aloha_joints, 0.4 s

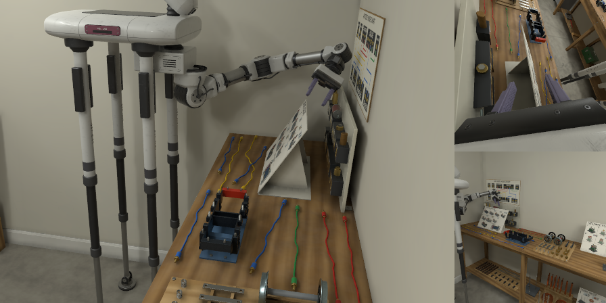R joints -47 103 78 72 32 101 38, 744 -47 320, -37 -64 -67, -87 -1 49, 60. Torso joints 685. Base. Camera 669 -1657 717, -15 92 -37, 98 17 4
[-0.812, 1.794, 1.361, 1.265, 0.562, 1.769, 0.670, 0.55, 0.685, 0.000, 0.000, 0.000]

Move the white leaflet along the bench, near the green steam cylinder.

[-0.844, 1.766, 1.367, 1.324, 0.578, 1.744, 0.678, 0.55, 0.685, 0.000, 0.000, 0.000]
